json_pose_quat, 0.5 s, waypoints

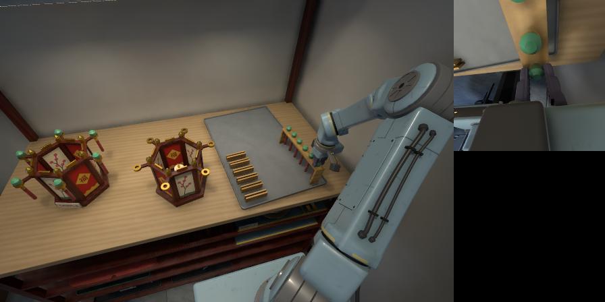R 458 -305 115, 0 0 -100, 7 -100 0, 21. Base. Camera 18 164 748, 67 -18 -72, -25 -97 0
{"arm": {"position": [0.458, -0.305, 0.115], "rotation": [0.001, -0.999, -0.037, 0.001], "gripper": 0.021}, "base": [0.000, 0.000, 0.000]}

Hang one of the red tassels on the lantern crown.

{"arm": {"position": [0.459, -0.293, 0.239], "rotation": [0.000, -0.999, -0.032, 0.000], "gripper": 0.000}}
